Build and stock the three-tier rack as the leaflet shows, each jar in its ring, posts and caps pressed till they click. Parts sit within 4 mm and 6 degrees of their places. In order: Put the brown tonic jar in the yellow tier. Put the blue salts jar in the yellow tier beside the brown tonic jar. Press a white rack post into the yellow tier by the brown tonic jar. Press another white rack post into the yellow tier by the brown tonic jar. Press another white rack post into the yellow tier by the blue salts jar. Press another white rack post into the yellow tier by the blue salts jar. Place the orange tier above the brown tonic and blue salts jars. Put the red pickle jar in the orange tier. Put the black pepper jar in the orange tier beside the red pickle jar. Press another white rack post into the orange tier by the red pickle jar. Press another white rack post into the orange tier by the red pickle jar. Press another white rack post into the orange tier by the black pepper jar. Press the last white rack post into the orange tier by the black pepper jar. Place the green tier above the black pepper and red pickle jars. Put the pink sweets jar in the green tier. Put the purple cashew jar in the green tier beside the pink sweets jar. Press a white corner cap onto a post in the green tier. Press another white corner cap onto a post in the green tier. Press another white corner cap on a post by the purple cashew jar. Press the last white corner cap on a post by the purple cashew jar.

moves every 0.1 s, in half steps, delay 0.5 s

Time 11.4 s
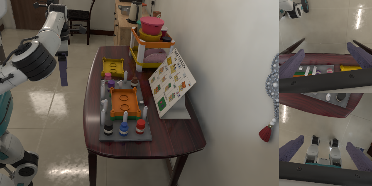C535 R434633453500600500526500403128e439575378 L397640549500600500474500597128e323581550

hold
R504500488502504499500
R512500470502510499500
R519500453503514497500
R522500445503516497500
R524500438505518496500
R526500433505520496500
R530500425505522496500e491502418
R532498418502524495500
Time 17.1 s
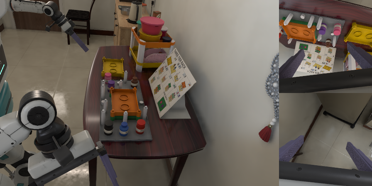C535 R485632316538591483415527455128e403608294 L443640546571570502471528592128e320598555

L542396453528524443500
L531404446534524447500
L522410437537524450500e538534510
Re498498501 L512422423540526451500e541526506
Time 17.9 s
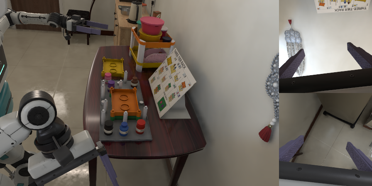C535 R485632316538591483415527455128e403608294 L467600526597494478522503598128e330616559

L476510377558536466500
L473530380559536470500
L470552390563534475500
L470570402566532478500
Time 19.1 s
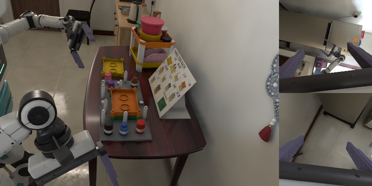C535 R486632316538591483415527455128e403608294 L456615463543525414533406489128e362612558

L521554569561504492500e524458483
L524542576557500494500e518462485
L524528578555498493500e514466486
L524514578550498492500e513466484
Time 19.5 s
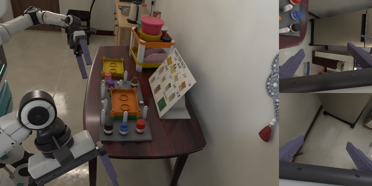C535 R485632316538591483415527455128e403609295 L456636468537563432522423440128e369604555

L524504576547496494500e512466485
L522496571540496494500e510470486
R500500500 L519490563536494493500
L514488557530494495500
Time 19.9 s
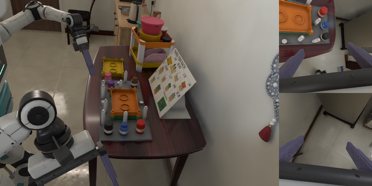C535 R485632316538591483415527455128e403608295 L462646484541584465517455412128e373596552

L513486546526496497500
L509488537520496497500
L507490525514496497500
L504492516508498497500
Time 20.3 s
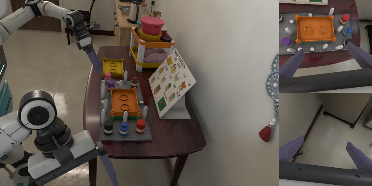C535 R485632316538591483415527455128e403608295 L467645500546588494518484403128e375590549

L502496506504500499500
L501500502
hold
hold
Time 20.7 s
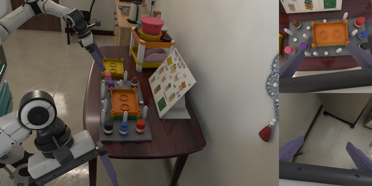C535 R485632316538591483415527455128e403608295 L469643508548587509520498402128e376587547

B502500501
B512500507
B527500515
B538501520
B538501520
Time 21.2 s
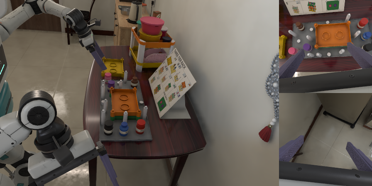C535 R485632316538591483415527455128e403608295 L469642509549587510520500402128e376587547

B527500515
B511500507
B501500501
B499500500
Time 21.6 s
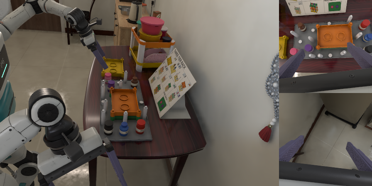C535 R495632322539591484417528452128e418608300 L473642515549586512523500403128e381587551

B501500501
B503500502
B505500502
B506500503
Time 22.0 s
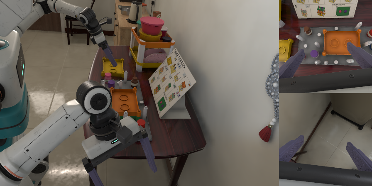C535 R509632331539591485418527449128e428608304 L480642522548587513527500404128e384587554

B506500503
B506500504
B507500504
B508500504
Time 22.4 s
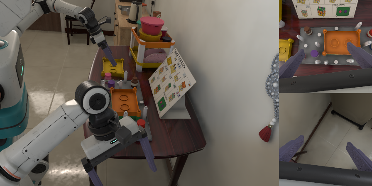C535 R510632331540591486419527449128e430608304 L480642523548587514527500404128e384587554

B509500504
B509500505
B510500506
B510500506
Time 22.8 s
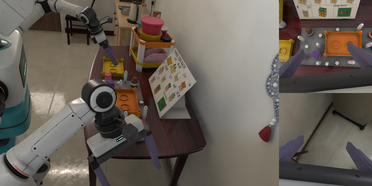C535 R513632334540591486419527448128e434608306 L481642525548587514528500404128e386587555

B510500505
B510500505
B511500506
B511500506
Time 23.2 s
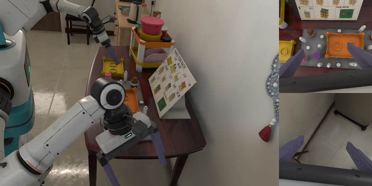C535 R518632337540591487420527447128e439608308 L484642528548587515530500404128e388587557

B511500506
B510500506
B510500506
B510500505
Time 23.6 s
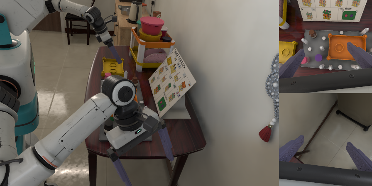C535 R524632341540591487421527445128e446608311 L486642531548587516531500405128e390587559

B510501505
B509501505
B509500505
B508499505
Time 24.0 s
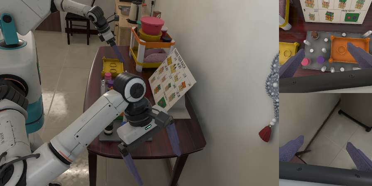C535 R530632346540591488422527444128e452608314 L489642535547587516533500406128e392587561

B508500504
B507500504
B506500504
B505500503
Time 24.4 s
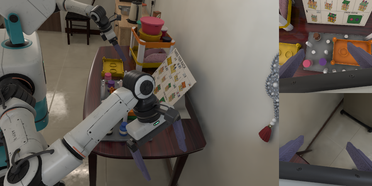C535 R535632350541591489423527443128e458608317 L491642539547587517535500406128e393587563

B505500502
B504500502
B503500502
hold
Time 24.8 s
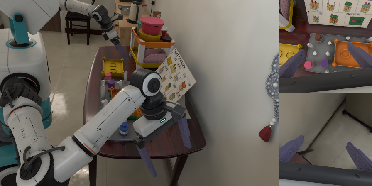C535 R539632353541591489424527442128e462608319 L493642542547587518536500407128e395587564

hold
hold
hold
hold
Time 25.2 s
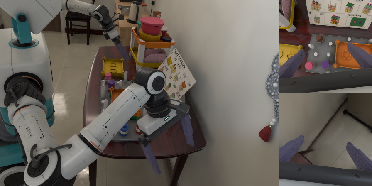C535 R542632355541591489424527441128e465608321 L494642543546587518536500407128e395587565

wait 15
L506496504500498500460
L515496512500496500460
L529520526500490500460
L544548537500484500500
L553572546500476500460
